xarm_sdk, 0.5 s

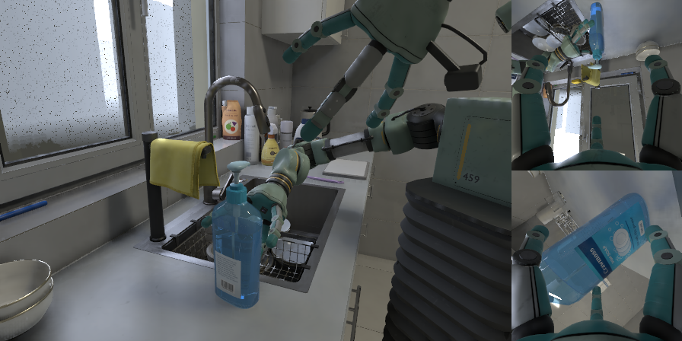R 607 -132 327, 72 54 -44, -70 56 -45, 142, tips 0 -81 147, 71 41 146, -70 40 147. L 561 38 611, 24 -62 -74, 68 65 -33, 142, tips 0 82 147, 71 -42 147, -71 -41 147. Camera 799 368 635, -38 -88 -28, -92 39 2
right.set_servo_cartesian([606.6, -132.3, 327.4, -134.6, 50.9, -90.6])
right.set_gripper_position(850)
right.move_thumb(0.0, -81.5, 146.8)
right.move_index(70.8, 40.6, 146.4)
right.move_middle(-70.0, 40.4, 146.8)
left.set_servo_cartesian([560.6, 38.1, 611.5, -155.8, 35.3, 148.5])
left.set_gripper_position(850)
left.move_thumb(0.0, 81.8, 146.8)
left.move_index(71.2, -41.5, 146.6)
left.move_middle(-70.6, -40.7, 146.6)

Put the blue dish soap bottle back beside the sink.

right.set_servo_cartesian([606.3, -132.7, 327.1, -134.5, 51.0, -90.6])
right.set_gripper_position(634)
right.move_thumb(0.0, -56.6, 152.0)
right.move_index(70.9, 40.6, 147.1)
right.move_middle(-41.3, 24.6, 151.6)
left.set_servo_cartesian([560.2, 37.8, 611.5, -155.9, 35.3, 148.5])
left.move_thumb(0.0, 81.7, 146.8)
left.move_index(71.3, -41.5, 146.5)
left.move_middle(-70.7, -40.6, 146.5)
